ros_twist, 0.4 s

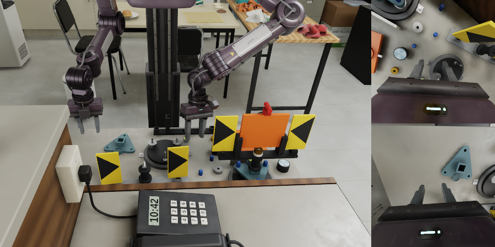R 311 -269 112, 0 0 -100, -10 100 0, 44. L 359 109 111, 23 -6 -97, 40 -91 15, 48. Base. Camera 1193 -2 764, -81 7 -58, 7 100 3

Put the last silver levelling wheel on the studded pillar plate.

right_twist: {linear: {x: 0.000, y: 0.001, z: 0.000}, angular: {x: 0.00, y: 0.00, z: 0.00}}
right_gripper: {position: 0.044}
left_twist: {linear: {x: 0.039, y: 0.046, z: -0.012}, angular: {x: -0.39, y: -0.05, z: 1.32}}
left_gripper: {position: 0.048}
cmd_vel: {linear: {x: 0.000, y: 0.000}, angular: {z: 0.000}}
